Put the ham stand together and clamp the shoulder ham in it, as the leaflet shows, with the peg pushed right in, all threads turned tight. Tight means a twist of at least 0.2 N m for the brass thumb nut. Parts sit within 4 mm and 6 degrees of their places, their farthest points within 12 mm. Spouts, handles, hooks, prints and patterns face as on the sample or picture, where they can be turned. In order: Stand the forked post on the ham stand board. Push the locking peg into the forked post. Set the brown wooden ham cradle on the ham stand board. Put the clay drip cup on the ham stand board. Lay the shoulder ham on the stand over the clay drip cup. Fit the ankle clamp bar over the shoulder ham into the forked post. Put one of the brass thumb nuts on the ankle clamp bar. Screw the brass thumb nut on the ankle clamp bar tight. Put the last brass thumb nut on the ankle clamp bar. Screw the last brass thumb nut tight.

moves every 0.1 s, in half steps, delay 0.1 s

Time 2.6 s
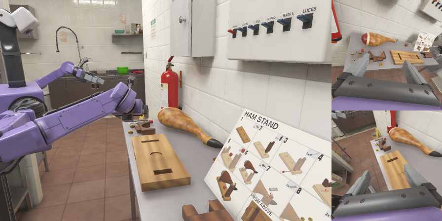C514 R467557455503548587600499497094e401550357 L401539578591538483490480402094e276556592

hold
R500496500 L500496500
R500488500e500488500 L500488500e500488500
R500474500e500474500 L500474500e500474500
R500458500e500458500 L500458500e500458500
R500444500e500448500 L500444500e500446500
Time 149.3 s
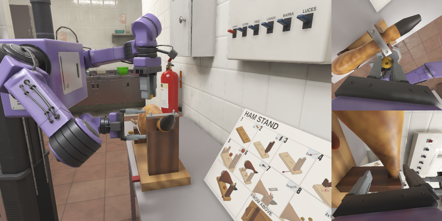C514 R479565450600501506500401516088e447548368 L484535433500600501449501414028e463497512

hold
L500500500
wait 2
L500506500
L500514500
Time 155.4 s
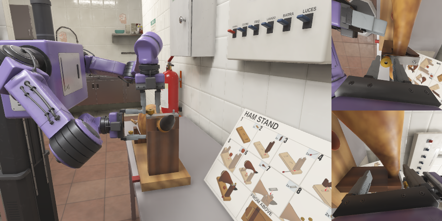C514 R479565450600501506500401516088e447549368 L486549433500600500598500519036e462521509

L500500500500572500500
L500500500500612500500
L502500501500638500500
L503500502501648498500
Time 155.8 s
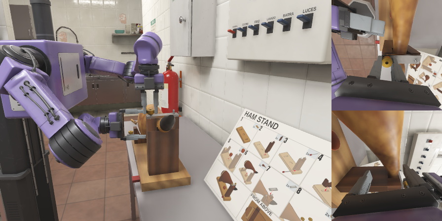C514 R479564450600501506500401516088e447549368 L485549433500600500600500499028e462520509

L503500502501652498500
L504500500501654498490
L504500500501654498500
L504500500501648498500
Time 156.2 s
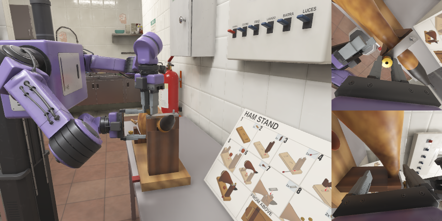C514 R479564450600501506500401516088e447549368 L485549433500600500568500427028e463514511

L507500500501622498500
L507500500499592497500
L506500499499568497500
L506500499499558497500
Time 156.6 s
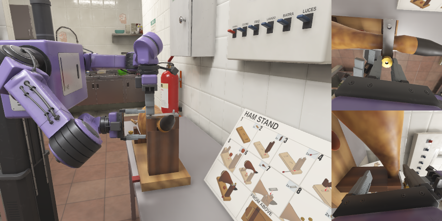C514 R479564450600501506500401516088e447549368 L485549433499600500505500400028e464509512

L506500499499554497500
L506500499499558497500
L506500499499582497500e501488503
L507500497498612499500
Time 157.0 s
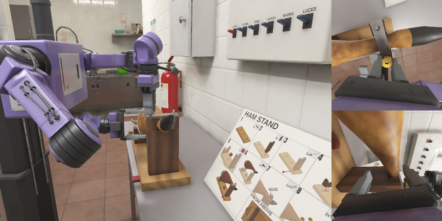C514 R479564450600501506500401516088e447549368 L485549433500600500475500403028e464507513

L507500497498636499500
L507500497498646499500
L507500497499650497500
L505500496498648499500
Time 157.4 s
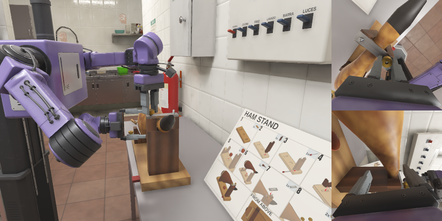C514 R479564450600501506500401516088e447549368 L485549433499600500422500437028e464503513

L505500496498630499500
L505500496499606497500
L505500496499568497500
hold
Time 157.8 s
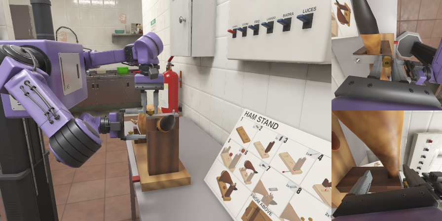C514 R479564450600501506500401516088e447549368 L485549433499600501400499504028e464499513

hold
hold
hold
hold
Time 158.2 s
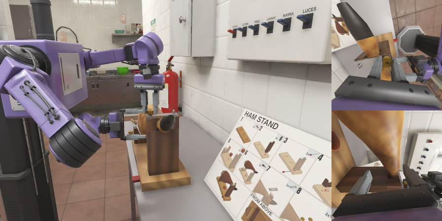C514 R479564450600501506500401516088e447549368 L485549433499600501402499519028e463498513

L501500498500500500500
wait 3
L502500497499480497510
L502500497499454497509
L502500497499414497500
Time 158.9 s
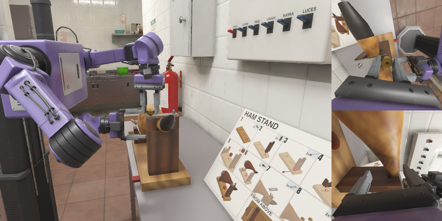C514 R479565450600501506500401516088e447549368 L485549433500600501401500515037e463498513

L501500498498384499500
L500500500498362499500
L500500500498354499500
L499500502500350500500
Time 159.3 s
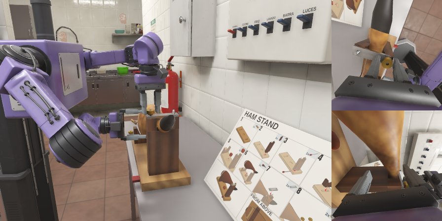C514 R479565450600501506500401516088e447549368 L486549433500600500410500456037e464500513

L500500500500350500500e501534494
L500500500500350500500
L500500500500350500500
L500500500500348500500
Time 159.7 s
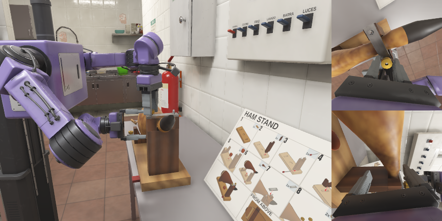C514 R479565450600501506500401516088e447549368 L486549433500600500471500404037e464505513

L500500500500354500500
L500500500500378500500
L500500500500410500500
L500500500500434500500
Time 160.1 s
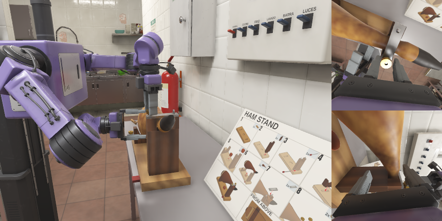C514 R479565450600501506500401516088e447549368 L486549433500600500544500410037e464510512

L497500501500446500500
L500500500500448500500
L498500499500450500500
L500500500500450500500
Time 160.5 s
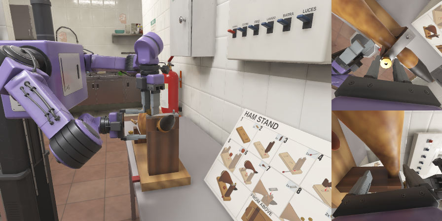C514 R479565450600501506500401516088e447549368 L486549433500600500570500429037e464512512

L500500500500452500500
L500500500500450500500
L499500502500450500500
L499500502500450500500
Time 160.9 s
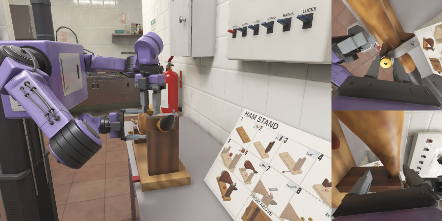C514 R479565450600501506500401516088e447549368 L486549433500600500587500450037e463514511

L500500500500446500500
L500500500500420500500
L500498500500394500500e493532489
L500500500500390500500
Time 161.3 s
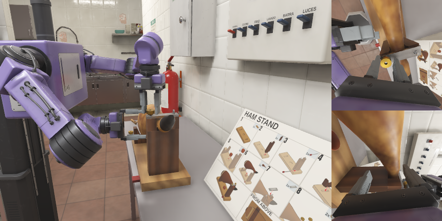C514 R479565450600501506500401516088e447549368 L486549433500600500598500483037e463516511

L498500499500408500500
L498500499500460500500
L498500499500516500484
L500500500500574500500
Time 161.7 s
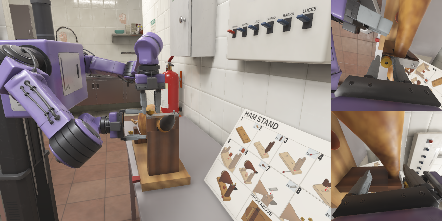C514 R479565450600501506500401516088e447549368 L486549433500600500597500526036e462520509

L502500501501612498500
L503500502501636498500
L503500502501642498500
L503500502501622498490
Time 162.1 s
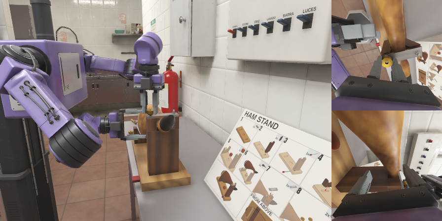C514 R479564450600501506500401516088e447549368 L485549433500600500595500470029e463517510

L502500501500464500500
L503500499
hold
hold
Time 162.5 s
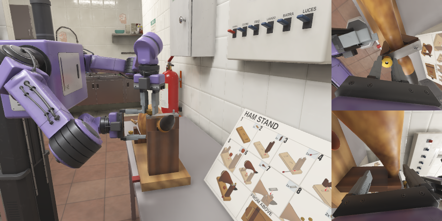C514 R479565450600501506500401516088e447549368 L485549433499600500594500467028e463515511

hold
hold
hold
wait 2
L500500500500506500500
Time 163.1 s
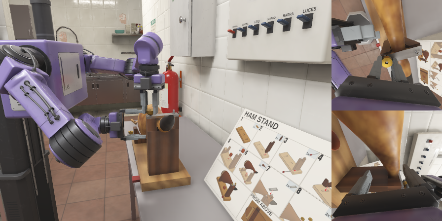C514 R479565450600501506500401516088e447549368 L485549433500600500597500476028e463516510

L500500500500516500500
L500500500500530500500
L500500500500540500500
L502500501500546500500
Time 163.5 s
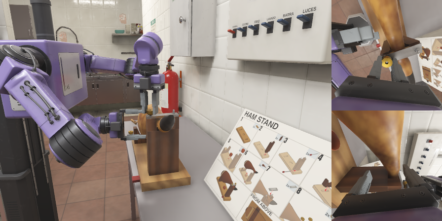C514 R479565450600501506500401516088e447549368 L485549433499600500594500467028e463516510

L502500501500550500500
L502500501500550500500
L502500501500552500500
L502500501500550500500
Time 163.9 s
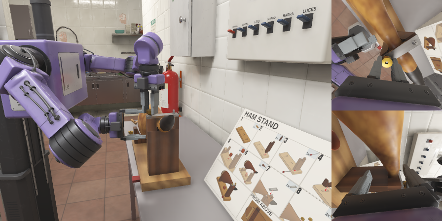C514 R479564450600501506500401516088e447549368 L485549433499600500584501446028e463514511

L502500501500552500500
L502500501501544498500
L502500501501530498500
hold
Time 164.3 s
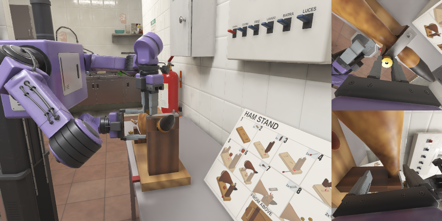C514 R479565450600501506500401516088e447549368 L485549433499600500564501424028e464512512

hold
hold
hold
L502500501500522500500
L502500501500548500500
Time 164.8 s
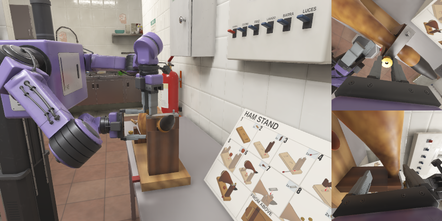C514 R479565450600501506500401516088e447549368 L485549433499600500561501421028e464511512

L502500504501588498500
L502500504501618498500
L502500504501638498500e501472510
L504500505501646498500
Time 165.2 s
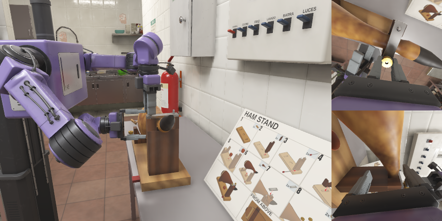C514 R479564450600501506500401516088e447549368 L485549433499600501528501404028e464509512

L504500505501650498500
L507500504499650497500
L507500504499650497500
L508500503499652497500
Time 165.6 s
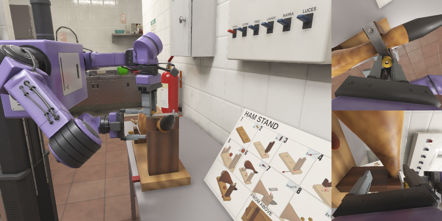C514 R479564450600501506500401516088e447549368 L485549433500600501451501413028e464504513

L508500503501652498500
L509500501501648498500e497476505
L509500501501628498500
L509500501499598497500
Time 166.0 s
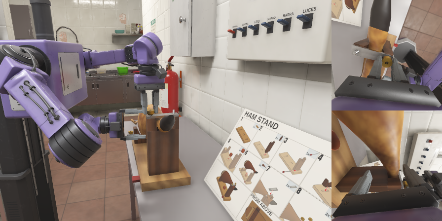C514 R479564450600501506500401516088e447549368 L485549433500600501403500476028e464499514

L507500500499542497500
L506500499499486497510
L506500499498428499508
L504500498498388499500
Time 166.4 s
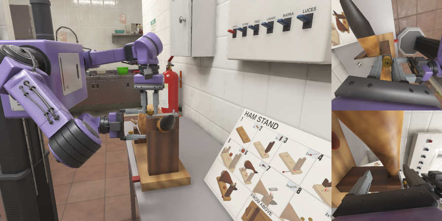C514 R479564450600501506500401516088e447549368 L485549433501600500401500512034e464498514

L499500497500364500500
L499500497500354500500
L499500497500350500500e501536498
L498500499498348499500
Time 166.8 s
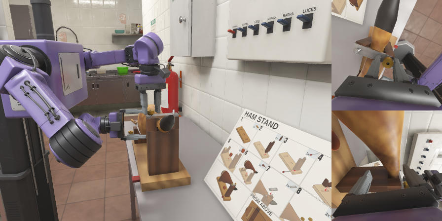C514 R479564450600501506500401516088e447549368 L486549433500600500414500449036e464501514

L498500499498348499500
L497500501500348500500
L500500500500350500500
L500500500500350500500
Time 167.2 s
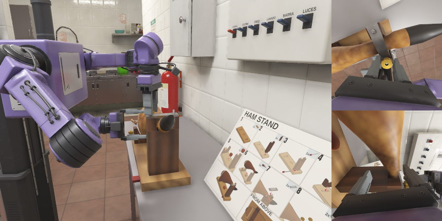C514 R479565450600501506500401516088e447548368 L486549433501600500479500402036e464506513

L500500500500350500500
L500500500500350500500
L500500500500348500500
L500500500498348499500
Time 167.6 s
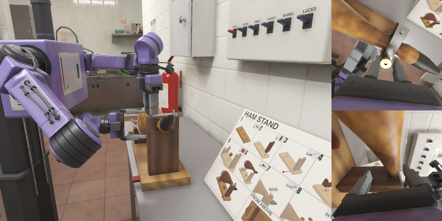C514 R479565450600501506500401516088e447548368 L486549433500600500557500418036e464511512

L500502500500348500500
L498500499500354500500
L500500500499372502500
L499500502500402500500
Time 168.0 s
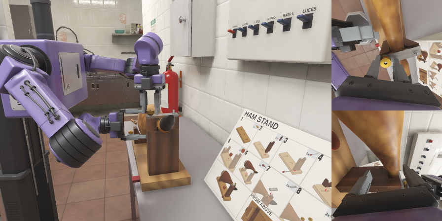C514 R479565450600501506500401516088e447548368 L486549433500600500599500485036e463516511

L499500502500458500500
L499500502500516500485
L500500500500574500500
L503500499500614500500e504480509
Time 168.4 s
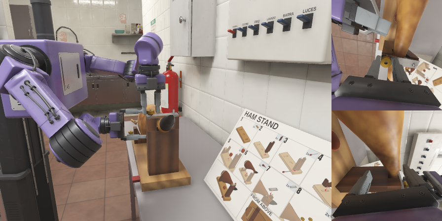C514 R479565450600501506500401516088e447548368 L485549433500600500598500521029e463519510

L503500499501638498500
L504500500501648498500
L504500500501650498490
L504500500501652498500
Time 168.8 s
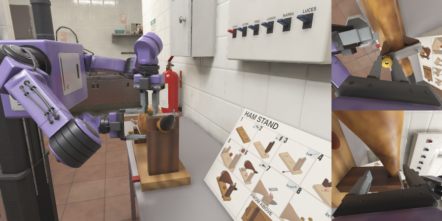C514 R479564450600501506500401516088e447549368 L485549433500600500590500457029e463515511

L504500500501652498500
L504500500501652498500
L506500499501652498500
L506500499501652498500
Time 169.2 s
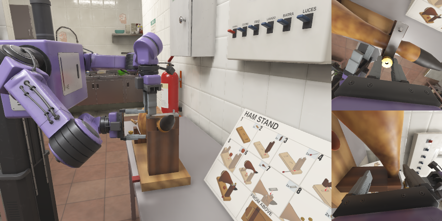C514 R479564450600501506500401516088e447549368 L485549433500600500531500405029e464509513

L506500499499652497500
L507500500498654499500e501472503
L506500499499654497500
L506500499499654497500
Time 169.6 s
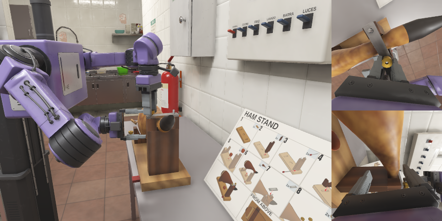C514 R479564450600501506500401516088e447549368 L485549433500600500452500412029e464504513

L506500499499652497500
L507500497498648499500
L507500497498630499500
L507500497498604499500
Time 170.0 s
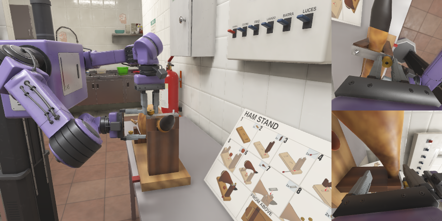C514 R479564450600501506500401516088e447549368 L485549433500600500403500475029e464499514

L504500498498568499500
hold
L504500498
hold
